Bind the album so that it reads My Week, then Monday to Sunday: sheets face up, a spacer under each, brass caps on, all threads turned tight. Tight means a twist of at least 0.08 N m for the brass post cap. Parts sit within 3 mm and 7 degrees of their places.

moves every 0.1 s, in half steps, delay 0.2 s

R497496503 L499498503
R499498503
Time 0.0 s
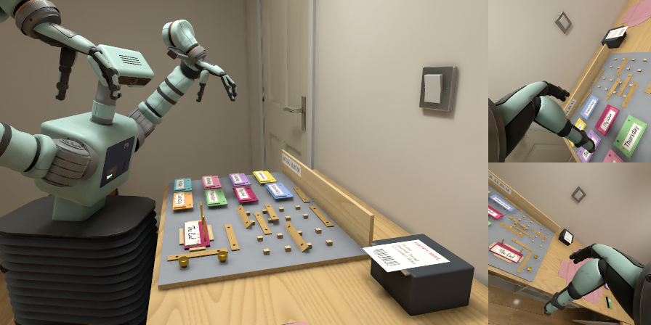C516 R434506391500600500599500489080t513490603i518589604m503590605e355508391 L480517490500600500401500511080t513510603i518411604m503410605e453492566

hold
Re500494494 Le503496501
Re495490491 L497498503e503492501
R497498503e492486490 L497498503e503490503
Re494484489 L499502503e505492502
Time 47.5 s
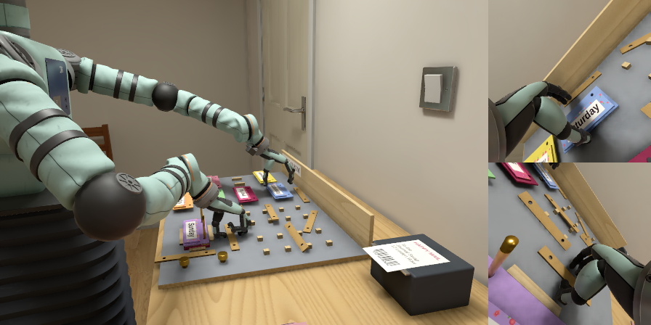C516 R490596428504600494598497519015t514520590i514558591m505536562e454541352 L524585495500600500402500481067t513501604i518421605m503421605e436516519

Rt500505500i500495500
hold
Ri501495500
Ri501495500
R498498501t501502500
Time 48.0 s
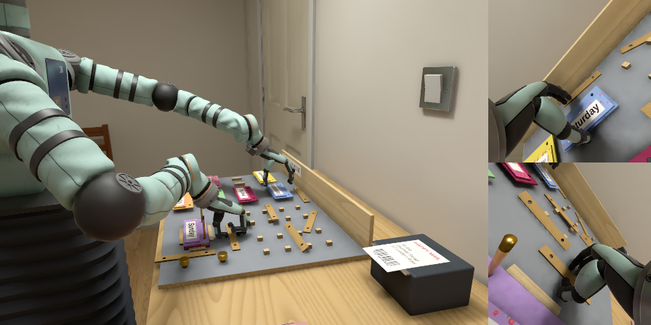C516 R490596428504600494598497519007t514525590i515553591m505536562e454541352 L524585495500600500402500481067t513501604i518421605m503421605e436516519

Rt500498500i500499500
Rt500501499i500498499m500500499
R498496501m500500497
R498484501t501504499i501496499
R498468499m500500497
R498448499t501505498i501495498m500500497
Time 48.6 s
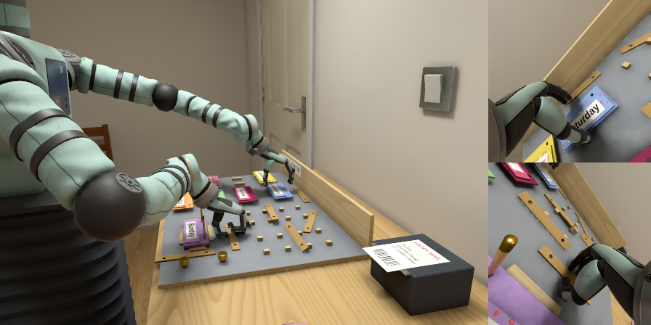C516 R490595428504600494598498519006t514525590i515551591m505536561e454541352 L524585495500600500402500481067t513501604i518421605m503421605e436516519

R498430499t500506498i500495498e516478494
R493416494503500503500m500500497e518468487
R488414484505500504500i501494497e513464477
R480446467507500504500t501506497m500500497
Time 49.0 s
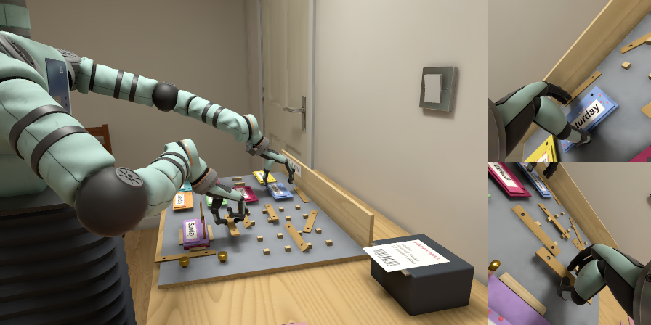C516 R490580427503600496598498519006t514525591i515551592m505536557e456536350 L524585495500600500402500481067t513501604i518421605m503421605e436516520

R473484457507502506500
R480498469
R491498489500500500500m500501499
hold
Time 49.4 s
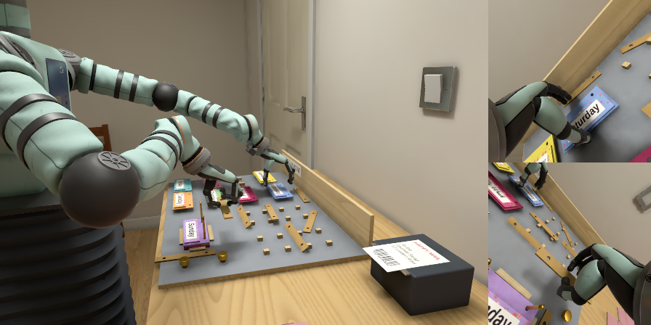C516 R485574420500600500598500518006t515525591i516551592m505536554e454532341 L524584495500600501402500481067t513501604i518421605m503421605e436516520

hold
R497498503
hold
Rm499498499
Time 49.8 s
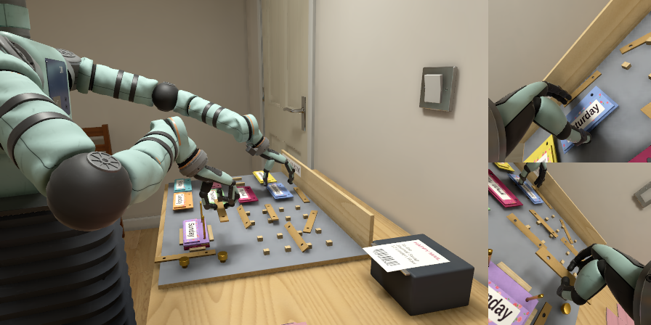C516 R485574420500600500598500518007t515525591i516551592m505537553e454532341 L524585495500600500402500481067t513501604i518421605m503421605e436516520

hold
hold
Rm500499500
Rm500499501
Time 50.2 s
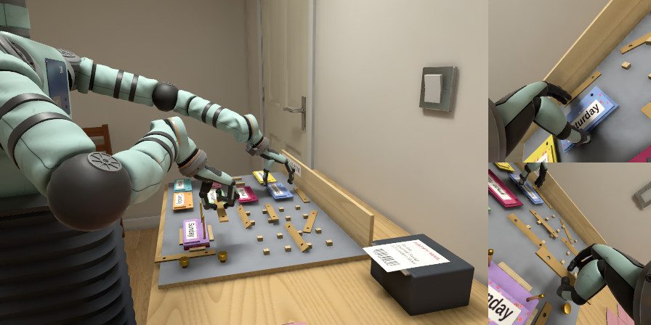C516 R485574420500600500598500518005t515525591i516551592m504535553e454532341 L524585495500600500402500481067t513501604i518421605m503421605e436516520

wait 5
R480498519502500501500 L498510501
R460498538 L498522501
R451500546501500502500 L498522501
R454500545 L497516503
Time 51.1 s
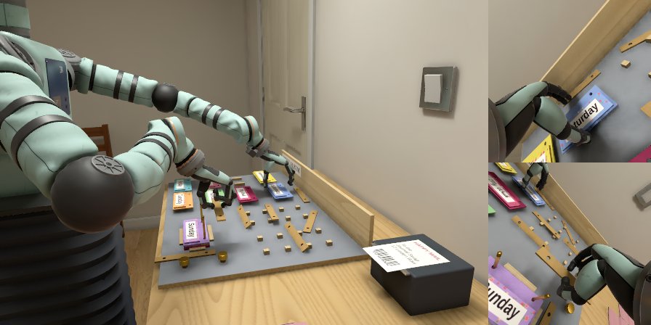C516 R481574424500600501598500518005t515525591i516551592m504535553e454535345 L524587495500600500402500482067t513501604i518421605m503421605e436518518

R463500533502498501500 L496510501
R475502522 L496506499
R484504512
R492504506
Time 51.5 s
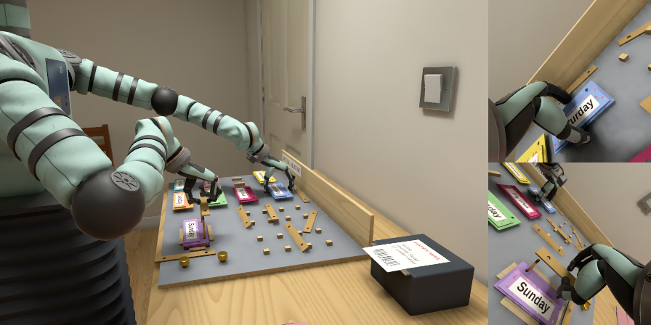C516 R473575431499600502598501519005t515525591i516551592m504535553e453541352 L524591495500600500402500482067t513501604i518421605m503421605e436520516

R498504501
R498504501
R498504501
R498504501
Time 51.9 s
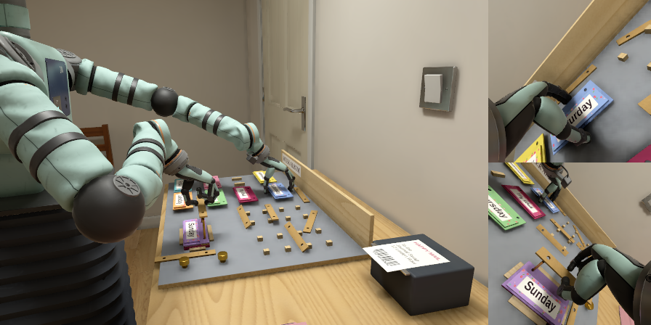C516 R473577432499600502598501519005t515525591i516551592m504535553e453542353 L524591495500600500402500481067t513501604i518421605m503421605e436520516

R498504499
R498504499
hold
hold
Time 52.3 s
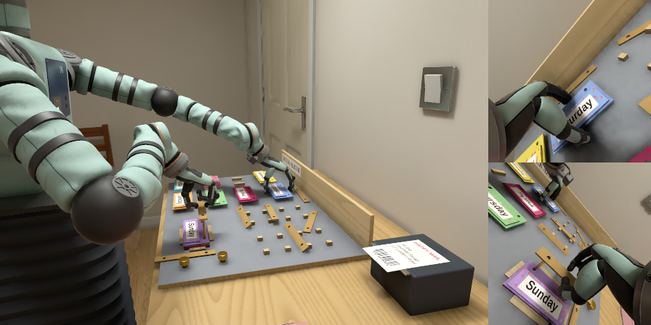C516 R473578432499600502598501519005t515525591i516551592m504535553e452543352 L524591495500600500402500481067t513501604i518421605m503421605e436520516

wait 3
L496496501
hold
hold
R498510501 Lt500497500i500503500m500503500
R498526501e499500498 L498496501t500495500i500505500m500505500
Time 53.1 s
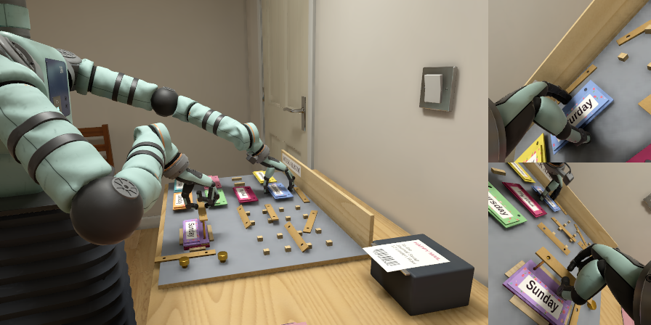C516 R473579432499600502598501519005t515525591i516551592m504535553e452543352 L524591495500600500402500481067t513501604i518421605m503421605e436520516

R498534499 Lt500495500i500505500m500505500
R498540499 Lt499495500i500505500m500505500
R498538499 Lt499495500i500505500m500505500
R498532499 Lt500499500i500505500m500505500
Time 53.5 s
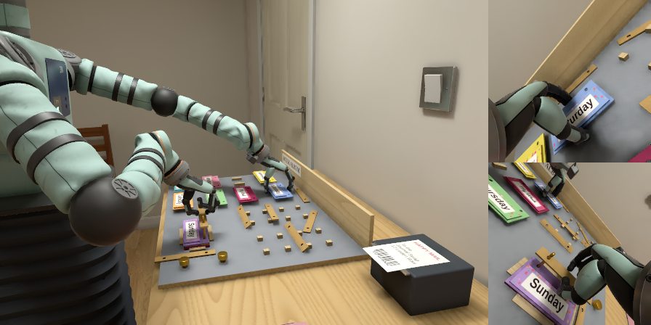C516 R473585432499600502598501519005t515525591i516551592m504535553e451544352 L524591496500600500402500481058t513496604i518426605m503426605e436520516

R498516501 Lt500497500i500501500m500501500
Lt500494500i500502500
Li500501500
Lt500493500i500503500m500501500
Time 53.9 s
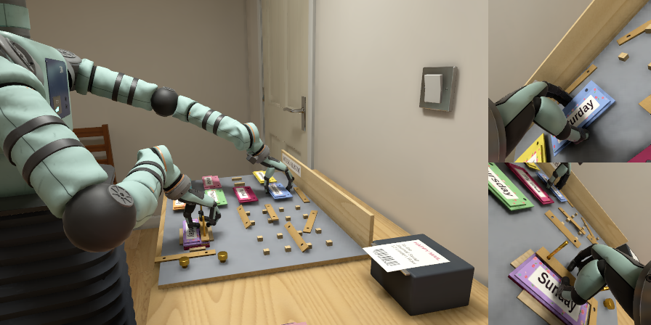C516 R473591432499600502598501519005t515525591i516551592m504535553e450545352 L524591496500600500402500481055t513496604i518428605m503428605e436520516

Lm500502500
R498498499
Rt501505498i501495498m500499500
Rt500502499i500498499m500499500
Rt500499500i500501500m500501500
Rt500498500i500502500m500501500
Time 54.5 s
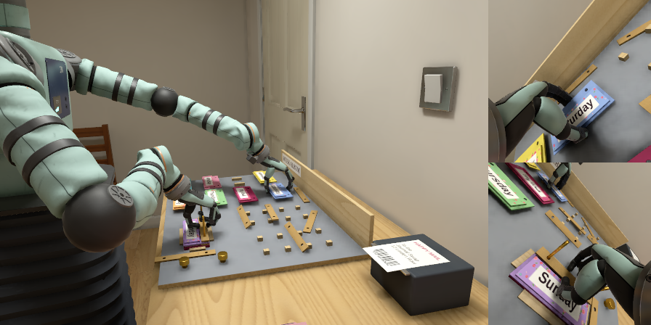C516 R473591432499600502598501519005t515525591i516551592m504534554e450545352 L524591496500600500402500481055t513495604i518428605m503427605e436520516

Rt500497500i500503500
Rt499494501i499507500m500500503
Rt499497500m501500505
Ri499505500m501500505
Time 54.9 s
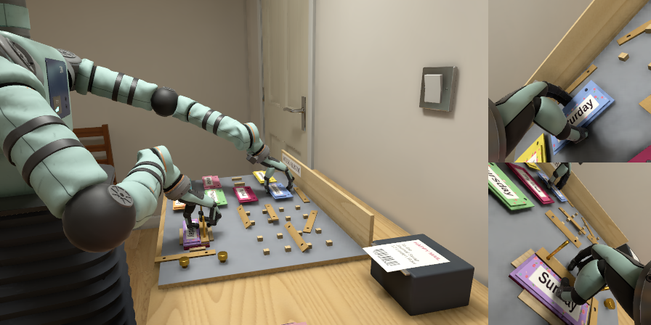C516 R473591432499600502598501519010t515521591i515554592m504535554e450545352 L524591496500600500402500481055t513495604i518428605m503427605e436520516

Rm501501505
Rm500502504
hold
Rm500501502
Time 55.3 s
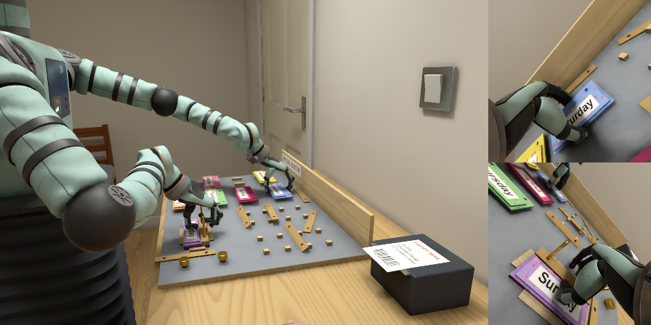C516 R473591432499600502598501519015t514520591i514559592m505536560e450545352 L524591496500600500402500481055t513495604i518428605m503427605e436520516

hold
hold
R499494502 Lt501495500
R510480501500502500500
R527468501500506500500
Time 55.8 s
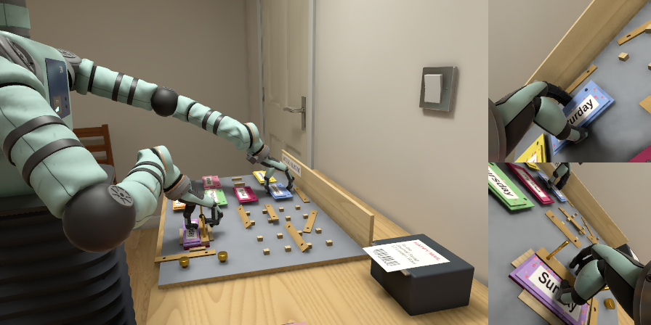C516 R473591432499600502598501519015t514520591i514559592m505537562e450545352 L524591496500600500402500481055t513495604i518428605m503427605e436520516

R555470503498512499500e529482517
R582480505496518499500e533480528
R594486504496522499500e532482534
R599488504497524497500e531482538
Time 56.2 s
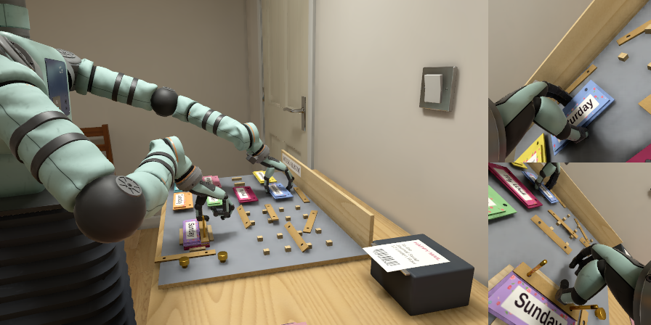C516 R485586433499600501599501510015t514520591i514559592m505537562e455542355 L524591496500600501402500481055t513495604i518428605m503427605e436520516

R601488504497524497500e531484544
R601488504497524497500e531482551
R601490504497524497500e530480554
R601490504495524496500e530476561 L496494501
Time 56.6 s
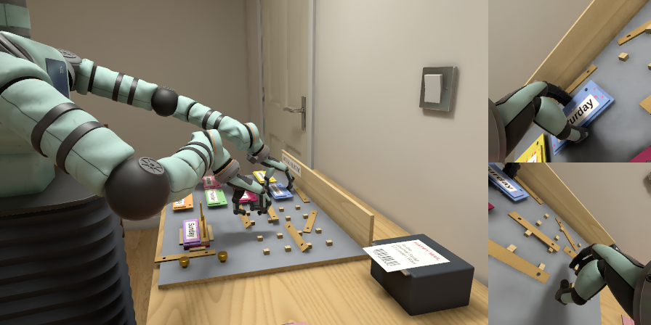C516 R508584433499600498600501492015t514520591i514559592m505537562e462538365 L524591496500600500402500481055t513495604i518428605m503427605e436520516

R601490504495524496500e528472568 L491482495
R599490504497524497500 L484470489
R589490503497520497500 L468466472
R572492502497516495500 L451468455
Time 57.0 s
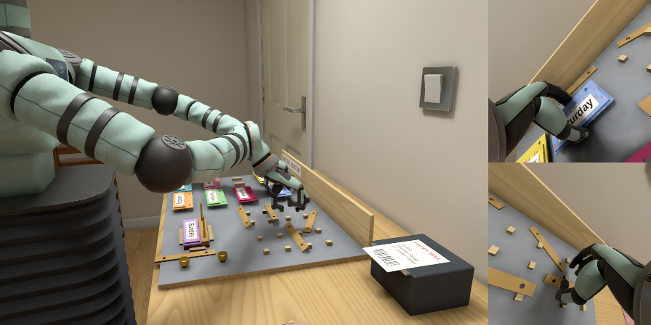C516 R533583434499600494596500471015t514520591i514559592m505537562e468532379 L522587494500600501402501481055t513495604i518428605m503427605e436518519

R541492501497510495500 L436470440e494486527
R511494499 L427472429e497488518
L424474424e498494508
L423476422e503498497
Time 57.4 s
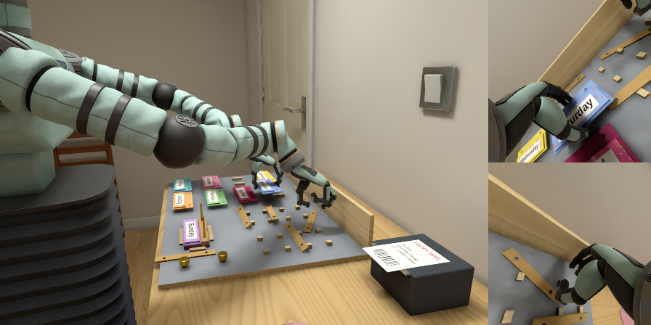C516 R541582435500600493594498466015t514520591i514559592m505537562e470528389 L511582482501600500402501481055t513495604i518428605m503427605e434515526

L424476424e505500489
L426476425e507500483
L426476425e510500474
L425478426e511502468
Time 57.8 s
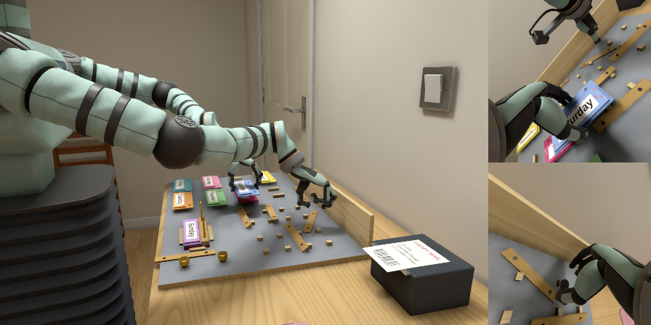C516 R541582434500600493594497466015t514520591i514559592m505537562e470528389 L494577465501600500402501481055t513495604i518428605m503427605e435515524

L432478433
L443482444
L466488467
hold
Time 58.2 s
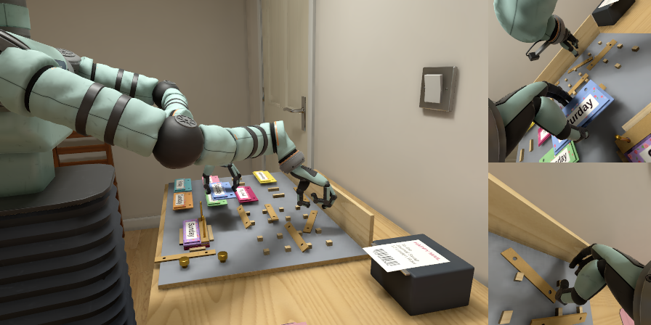C516 R541582434500600493594497466015t514520591i514559592m505537562e470528389 L480573451501600500402501481055t513495604i518428605m503427605e437515518

hold
hold
hold
hold
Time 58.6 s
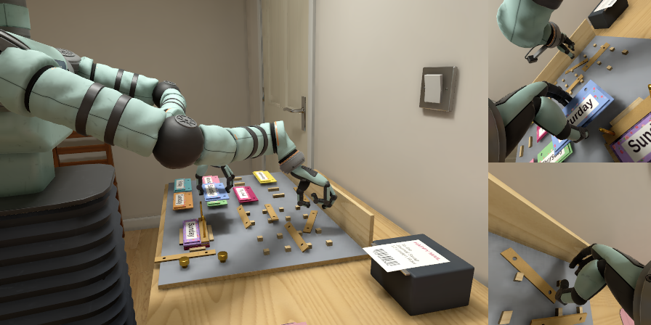C516 R541582435500600493594497466015t514520591i514559592m505537562e470528389 L479572450500600500402500481055t513495604i518428605m503427605e438515517

hold
R496494501
hold
Lt499494500
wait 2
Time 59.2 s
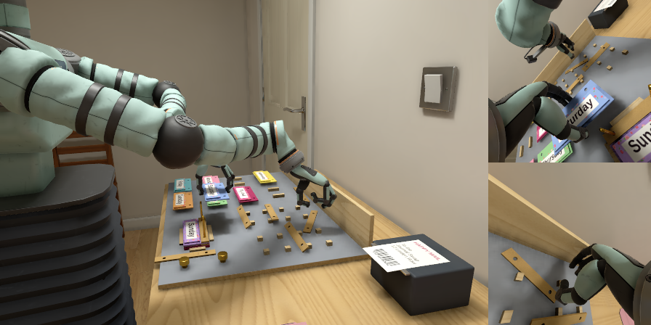C516 R541582435500600493594497466015t514520591i514559592m505537562e470528389 L479572450500600500402500481055t513495604i518428605m503427605e438515517

R495502509 L479498471
R492510521 L460498443
R491526531 L455498433502502501500
R489538537 L458500436
